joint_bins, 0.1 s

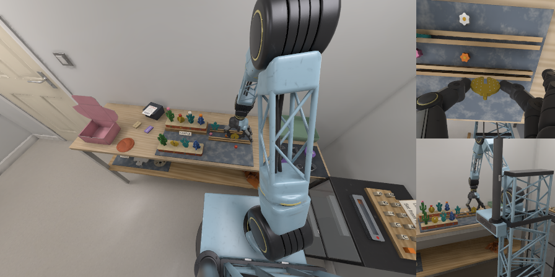R joints -20 30 -15 122 16 29 85, 598 65 902, 0 0 -100, -5 -100 0, 52, tips 0 -39 176, 30 109 169, 0 36 178, -30 109 169. Torso joints 508. Camera 14 208 1650, 59 4 -81, 7 -100 0

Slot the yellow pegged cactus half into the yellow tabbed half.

121 122 129 127 122 133 127 62 128 127 128 128 126 129 128 129 128 128 126 129 128
